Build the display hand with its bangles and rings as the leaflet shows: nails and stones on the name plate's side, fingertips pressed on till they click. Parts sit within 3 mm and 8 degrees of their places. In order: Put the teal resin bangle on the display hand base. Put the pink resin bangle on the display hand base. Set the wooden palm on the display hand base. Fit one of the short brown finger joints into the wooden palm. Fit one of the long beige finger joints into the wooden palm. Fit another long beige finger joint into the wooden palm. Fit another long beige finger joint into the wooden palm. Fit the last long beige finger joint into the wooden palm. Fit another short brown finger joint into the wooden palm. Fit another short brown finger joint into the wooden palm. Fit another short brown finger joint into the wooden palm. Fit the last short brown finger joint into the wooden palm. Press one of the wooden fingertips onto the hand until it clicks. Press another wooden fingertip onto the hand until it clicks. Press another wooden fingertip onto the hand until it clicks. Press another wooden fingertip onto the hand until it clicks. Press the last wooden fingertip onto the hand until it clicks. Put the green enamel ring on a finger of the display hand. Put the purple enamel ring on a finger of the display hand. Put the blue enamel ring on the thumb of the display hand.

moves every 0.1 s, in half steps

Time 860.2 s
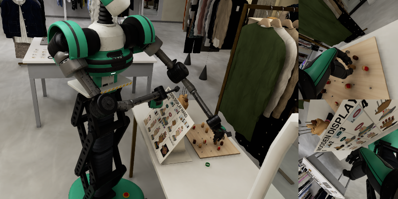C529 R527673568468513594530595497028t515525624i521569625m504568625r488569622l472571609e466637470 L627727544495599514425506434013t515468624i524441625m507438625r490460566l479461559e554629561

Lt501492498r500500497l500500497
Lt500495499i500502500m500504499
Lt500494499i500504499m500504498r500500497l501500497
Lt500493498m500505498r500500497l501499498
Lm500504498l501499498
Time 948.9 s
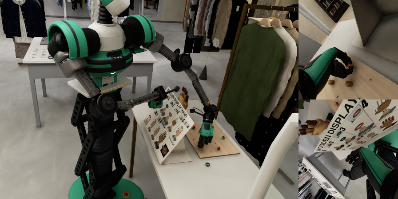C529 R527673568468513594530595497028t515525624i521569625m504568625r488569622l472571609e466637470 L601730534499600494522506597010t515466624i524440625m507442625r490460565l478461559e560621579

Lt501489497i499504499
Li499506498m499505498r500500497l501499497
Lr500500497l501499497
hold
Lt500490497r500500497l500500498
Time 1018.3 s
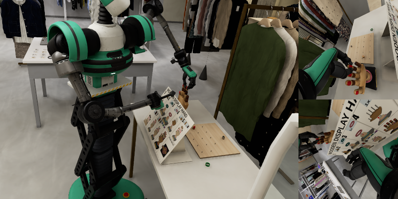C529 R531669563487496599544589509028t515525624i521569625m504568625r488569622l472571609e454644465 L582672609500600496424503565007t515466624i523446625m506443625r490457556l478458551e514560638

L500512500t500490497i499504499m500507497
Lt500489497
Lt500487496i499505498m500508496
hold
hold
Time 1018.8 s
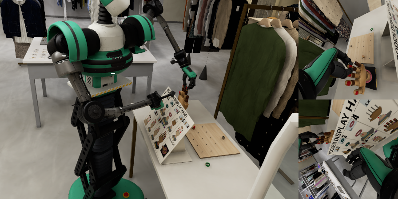C529 R531669563487496599544589509028t515525624i521569625m504568625r488569622l472571609e454644465 L582672609500600496424503565006t515466624i523446625m506443625r490457556l478458551e514560638

L500504500t500485495m500509496
L500500502500500502500t500489497i499504499m500507497
Lt500496499i500501500m500502499
Lt500501500i500499500m499500500
L500502500t500502500m500499500
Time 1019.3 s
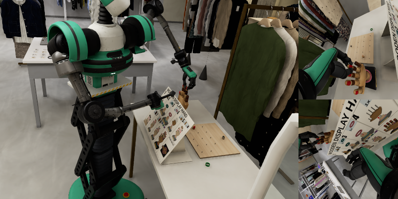C529 R531669563487496599544589509028t515525624i521569625m504568625r488569622l472571609e454644465 L582672609500600496424502565009t515467624i524445625m506442625r490457556l478458551e514560638

Lt500502500i500498500m500498500
Lt500502500i500497500m500497500
Lt500504500i500496500m500496500
Lt500503500
Lt500501500i500498500
Li500498500r500501501l500500501
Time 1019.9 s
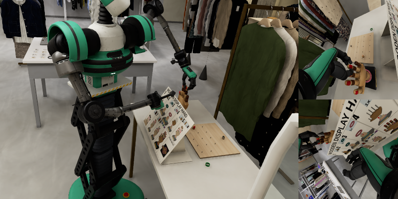C529 R531669563487496599544589509028t515525624i521569625m504568625r488569622l472571609e454644465 L582673609500600496424502565017t515471624i524441625m506437625r490457556l478458551e515560638

L500498500t500499500
L500494502i500498500r500501502
L500488504t500498500i500502500m500502500r500502510l501503508
L500490504t500496500i500504500m500504500
Lm500504500
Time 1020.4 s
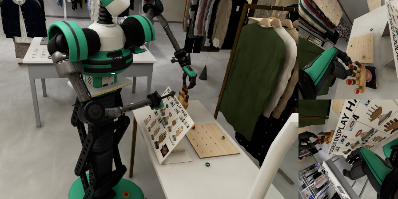C529 R531669563487496599544589509028t515525624i521569625m504568625r488569622l472571609e454644465 L582671610499600496424502565012t516468624i524442625m506440625r490460565l479461559e514559638

Lt499497500i500503500m500504500
Lt499497500m500504500
Lt500497500i500499500
Li499502499m500501499r500500499
Lt501491497i499505498m500503498r500500497l500499498
Lt501487496i499508498m500505497l501500497
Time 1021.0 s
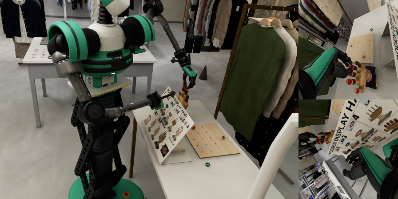C529 R531669563487496599544589509028t515525624i521569625m504568625r488569622l472571609e454644465 L582671610499600496424502565007t515465624i524443625m506443625r490459564l479461558e514559638

Li499507498r500500497l501500497
Lt501487496i498508498m500507497r500500497l501499497
L500508500i498508497m500508497l500500497
L500518500t501487495i498509497r500500497l500500498
L498526500t501485495l500500498
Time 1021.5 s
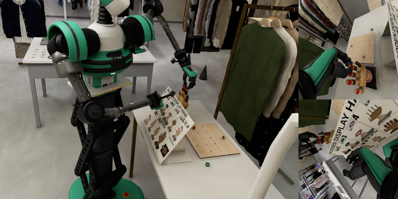C529 R531668563487496599544589509028t515525624i521569625m504568625r488569622l472571609e454644465 L582672610500600496424503565006t515464624i524444625m507443625r491460560l479461554e514560638

L498528500r499500497l500499498
L500522502t502485495
L498518502r500499498l500499499
L500508502
L500500502t501488496i498506497m499506497r500499499
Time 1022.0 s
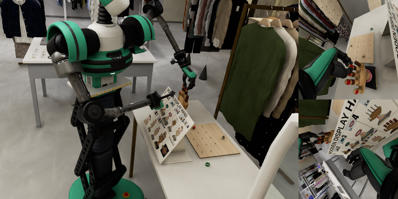C529 R531669563487496599544589509028t515525624i521569625m504568625r488569622l472571609e454644465 L582673610500600496424502565006t515464624i524444625m507442625r490459557l479459552e514561638

L500498500t500496499i499502499m500502499r499500500
Lt500501500i500499500m500500499r500501501
Lt500502500m500499500
Lt500502500i500499500m500498500
Lt500502500i500498500m500497500
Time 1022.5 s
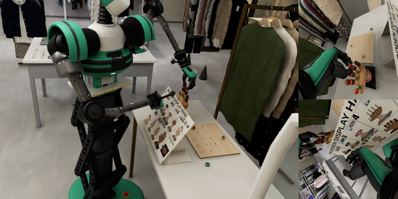C529 R531669563487496599544589509028t515525624i521569625m504568625r488569622l472571609e454644465 L582673610500600496424502565011t515467624i524442625m506441625r490460558l479459552e514560638

Lt500502500i500498500
hold
L500496500t500503500i500498500m500498500
L500480500t500506500i500494500m500496500r500500503l500501502
L500466502t500506500r500500504l500501505
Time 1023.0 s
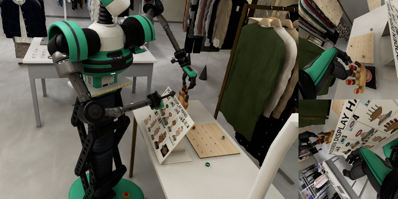C529 R531669563487497599544589509028t515525624i521569625m504568625r488569622l472571609e454644465 L582671610499600496424502565020t515471624i524437625m506436625r490460560l479460553e514559638

L500470500t500505501r500501504
Lt500501501r500500502l501501503
Lt500498500r500500502l501501502
Lt500497500r500500502l500500502
Lr500500502
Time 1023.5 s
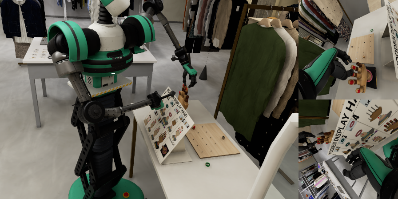C529 R531669563487496599544589509028t515525624i521569625m504568625r488569622l472571609e454644465 L582668610499600496424502565022t515472624i524434625m506435625r490460564l479461558e513556637

Lr500500502l500500501
L500498500l500500501
L500490500
L500482500500498500500
L500476500500488500500
L500474500502480500500t500503500i500498500m500497500
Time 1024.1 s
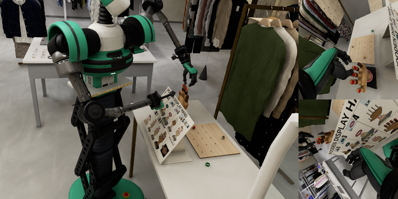C529 R531669563487496599544589509028t515525624i521569625m504568625r488569622l472571609e454644465 L582665610500600496422502563022t515472624i524434625m506435625r490460566l478461559e512554636

L500480496502470498500i500497500
L505490490500464498500
L507506485500460500500
L510518481500460500500
L512526479502460500500
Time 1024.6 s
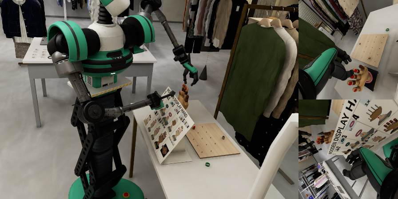C529 R531669563487496599544589509028t515525624i521569625m504568625r488569622l472571609e454644465 L583664607501600497407502536028t515475625i524432625m507432625r490460566l478461559e510553636

L512526481502460498500
L512526479502460498500
L510526479502460498500e515540513
L510526479502460500500
L512526479502460500500
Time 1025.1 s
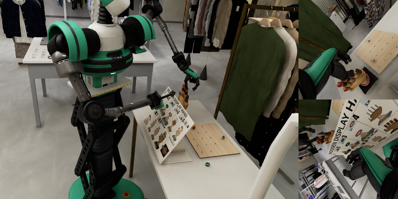C529 R531669563487497599544589509028t515525624i521569625m504568625r488569622l472571609e454644465 L586671603502600499400502502028t515475625i524432625m507432625r490460566l478461559e514562639

L514526479502460498500
L512526479502460498500
L512524479502460498500
L510526479502460500500
L512526479502460500500
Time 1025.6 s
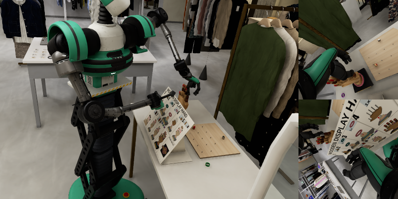C529 R531669563487497599544589509028t515525624i521569625m504568625r488569622l472571609e454644465 L589678597503600501405503467028t515475625i524432625m507432625r490460566l478461559e524573638

L512526479502460500500
L512524479502462498500
L512524479502462498500
L512526479500460500500
L512526479500460500500
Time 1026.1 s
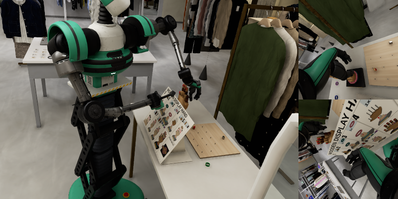C529 R531669563487497599544589509028t515525624i521569625m504568625r488569622l472571609e454644465 L592684592503600502422504437028t515475625i524432625m507432625r490460566l478461559e539582631

L512526481502460498500
L512526481502460498500
L514524479502460500500
L514524479500460500500
L512524479500460500500
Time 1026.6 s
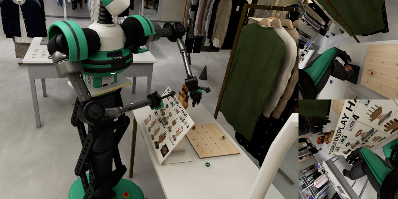C529 R531669563487497599544589509028t515525624i521569625m504568625r488569622l472571609e454644465 L595691588502600504449505414028t515475625i524432625m507432625r490460566l478461559e551588620

L512524481502460500500
L512524481502460500500
L512526481502460498500
L512532481502460498500
L512544479500462500500
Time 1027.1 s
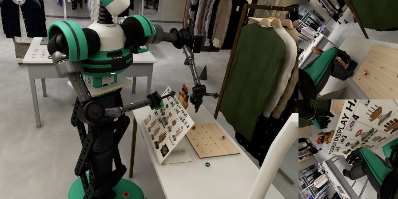C529 R531669563487497599544589509028t515525624i521569625m504568625r488569622l472571609e454644465 L597698583501600506481506402028t515475625i524432625m507432625r490460566l478461559e560594607

L512566481500466500500e529536430
L509586485500472498500e523548424
L507586491500482498500e515552431
L502574496500490500500
L502552500
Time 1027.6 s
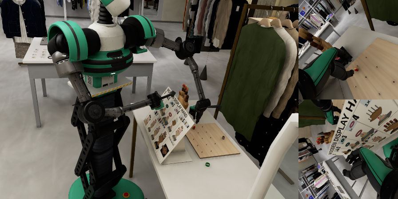C529 R531669563487496599544589509028t515525624i521569625m504568625r488569622l472571609e454644465 L599717580499600506503506400028t515475625i524432625m507432625r490460566l478461559e564606591

L500532500
L498514500
hold
hold
hold
hold
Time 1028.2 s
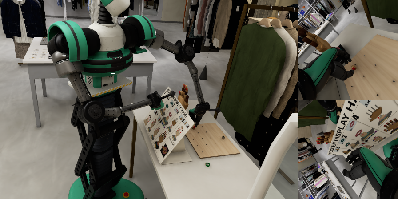C529 R531669563487496599544589509028t515525624i521569625m504568625r488569622l472571609e454644465 L599722579499600506503506400028t515475625i524432625m507432625r490460566l478461559e564609588

L497514506500502500500
L493530507
L493536507
L496532502
L498526502500502498500
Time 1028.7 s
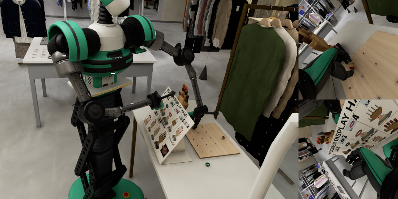C529 R531669563487496599544589509028t515525624i521569625m504568625r488569622l472571609e454644465 L598729581499600506502506400028t515475625i524432625m507432625r490460566l478461559e563613585

L500518500
L500508500
hold
hold
Lt500496500i500503500m500503500
Lt500494500i500505500m500505500
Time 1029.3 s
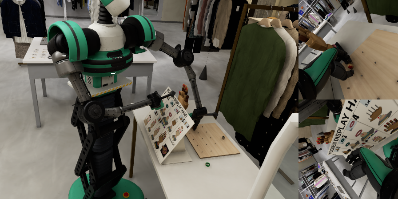C529 R531669563487496599544589509028t515525624i521569625m504568625r488569622l472571609e454644465 L598731581500600506502506400027t515474625i524432625m506433625r490460566l478461559e562615584

Lt500494500i500505500
Lt500495500i500506500m500505500
Lt500495500i500506500m500505500
Lt500495500i500506500m500505500
Lt500495500i499500500m500505500
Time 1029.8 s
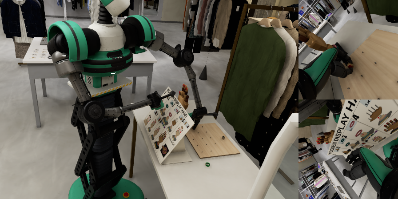C529 R531669563487496599544589509028t515525624i521569625m504568625r488569622l472571609e454644465 L598731581500600506502506400012t515466625i525439626m507440625r490460566l478461559e562615584

Lt500495498i499504498m500502499
Lt500492497i499506498m499502498r500499498l501499498
Lt500492497i499507498m499503498r500500497
Lt501489497i498509498m500506498l501500497
Lt501489497i498510497m500506498r500500497l500500498
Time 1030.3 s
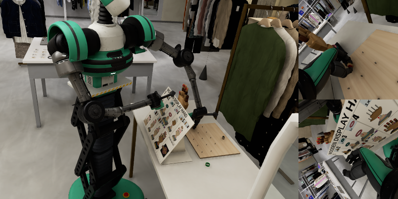C529 R531669563487496599544589509028t515525624i521569625m504568625r488569622l472571609e454644465 L598730581500600506502506400009t515464624i524439626m506441625r491460563l479460557e562615584

Lt501488496m500506498r500500497l500500498
Lt501486495i498511496m500506497l500500498
L500496498r500500497l500499498
L500488498m500507497l500499498
L500472500500504500500i498510497r499499497l500499498
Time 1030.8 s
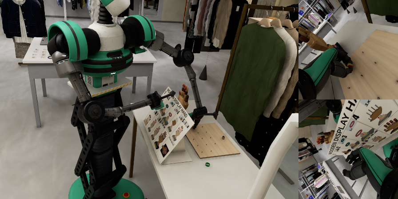C529 R531669563487496599544589509028t515525624i521569625m504568625r488569622l472571609e454644465 L598730581500600506502506400008t515464624i524441626m506442625r491460559l479459554e563614585

L500458502500514502500t501490497i498508498m500504499l500499498
L498444502500524502500l500499498
L498430502502532500500t501489496m499505498r500499499e505440549
L498420502502538500500t502487496i498509497m499506497
L498416502502540502500t502485495r500498499
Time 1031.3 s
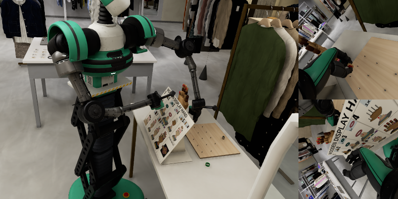C529 R531669563487496599544589509028t515525624i521569625m504568625r488569622l472571609e454644465 L598715581501600507480507402008t515465624i524441626m506442625r490459557l478458551e564602596

L495420506502540502500i498510496
L493424507502540502500
L489430513502540502500
L484434519500540500500
L482440524500540500500
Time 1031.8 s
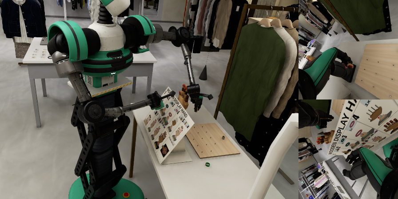C529 R531669563487496599544589509028t515525624i521569625m504568625r488569622l472571609e454644465 L596696583502600507448507415007t515464624i524441626m506443625r490457556l478458551e556591614

L479446528500540500500
L477450532502542502500
L473452536502542502500
L472454538502540500500
L472456538500540500500e411464554
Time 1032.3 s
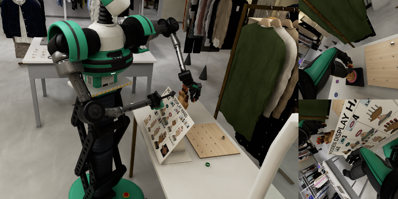C529 R531669563487496599544589509028t515525624i521569625m504568625r488569622l472571609e454644465 L591683591504600506421507439007t515464624i524441626m506443625r490457556l478458551e539582631

L470456539500540500500e403458549
L470456539500540502500e402454539
L473458536500538502500
L477468532500534500500
L484482525500526500500
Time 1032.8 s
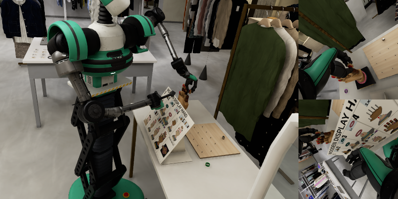C529 R531669563487496599544589509028t515525624i521569625m504568625r488569622l472571609e454644466 L584672600506600505405507468007t515464624i524441626m506443625r490457556l478458551e517571640

L491504513500514500500
L496514504
L500512500
L502504502500500500500
L500500500
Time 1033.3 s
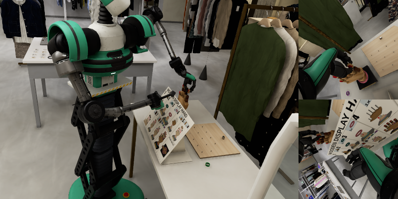C529 R531669563487496599544589509028t515525624i521569625m504568625r488569622l472571609e454644465 L583674602506600505404507474007t515464624i524441626m506443625r490457556l478458551e515570641

L498498500
hold
hold
hold
L500506504496496500500
L499510506492494499500
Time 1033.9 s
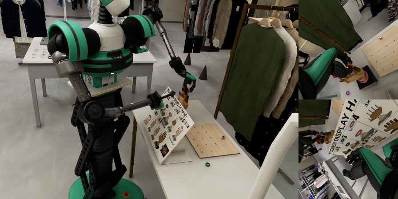C529 R531669563487496599544589509028t515525624i521569625m504568625r488569622l472571609e454644465 L583674602506600504404507474007t515464624i524441626m506443625r490457556l478458551e514570641

L499510506492492499500
L500506504494494499500
L500504502
L500504500
L500506500
